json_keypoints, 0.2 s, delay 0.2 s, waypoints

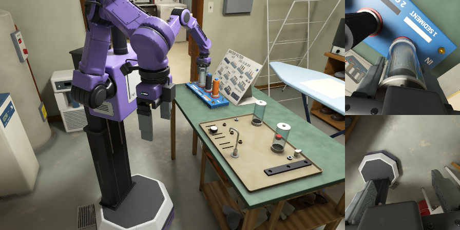R 419 -383 416, 0 0 -100, 0 -100 0, 94. L 214 729 136, 0 0 -100, -96 27 0, 58. Base. Camera 653 -813 736, -35 78 -51, 92 40 -1
{"right": {"points": [418.9, -383.3, 535.9, 418.9, -326.3, 415.9, 418.9, -440.3, 415.9]}, "left": {"points": [214.1, 729.1, 255.6, 176.4, 739.1, 135.7, 251.4, 718.0, 135.6]}, "base": [0.0, 0.0, 0.000]}

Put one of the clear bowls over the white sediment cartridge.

{"right": {"points": [419.0, -383.5, 535.9, 418.9, -326.5, 415.9, 419.0, -440.5, 415.9]}, "left": {"points": [214.4, 729.4, 256.1, 171.3, 735.1, 136.1, 257.4, 722.6, 136.0]}, "base": [-0.2, 0.0, -0.001]}
